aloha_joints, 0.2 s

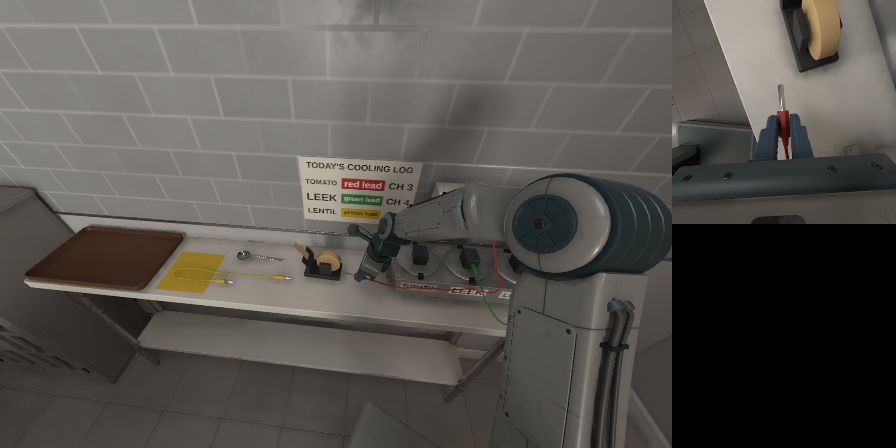R joints -17 33 27 108 6 32 -66, 430 371 932, -6 34 -94, 99 17 0, 13. Torso joints 518. Camera -4 193 1537, 65 39 -66, 51 -86 0
[-0.292, 0.570, 0.470, 1.891, 0.106, 0.562, -1.148, 0.11, 0.518]

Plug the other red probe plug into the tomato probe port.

[-0.306, 0.446, 0.435, 1.907, 0.153, 0.618, -1.005, 0.00, 0.518]
